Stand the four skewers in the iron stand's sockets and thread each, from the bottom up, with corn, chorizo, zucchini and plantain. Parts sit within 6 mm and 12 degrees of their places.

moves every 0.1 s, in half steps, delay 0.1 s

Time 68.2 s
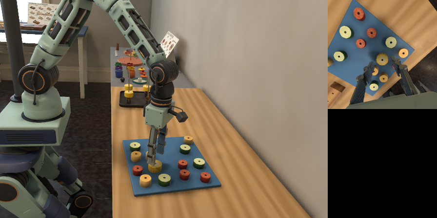C524 R509625432499600500460499408060e450501468

R500544500
R500536500
R500518500
hold
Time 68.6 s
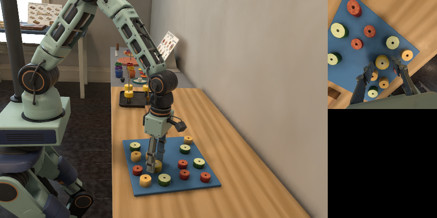C524 R509633432499600500460499408060e454504467

R500500500
hold
R500500500501500498479
hold
hold
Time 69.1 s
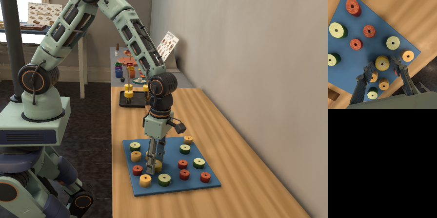C524 R509634432500600500460500408058e454504467

hold
hold
hold
R500496500
R500472500500500500490
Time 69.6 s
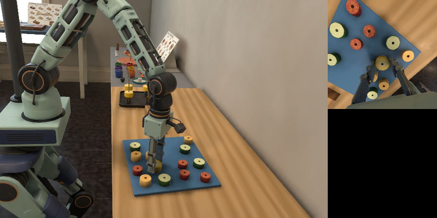C524 R509634432500600500460500408045e454504467

R499444506
R496428531499496502500
R493430561499492502500
R491448587499490502500
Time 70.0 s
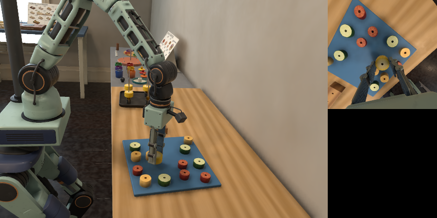C524 R509624435500600500461500408045e448500469

R490464599500488500500
R490474602500488500500
R490476604502488501500
R489476606502488501500
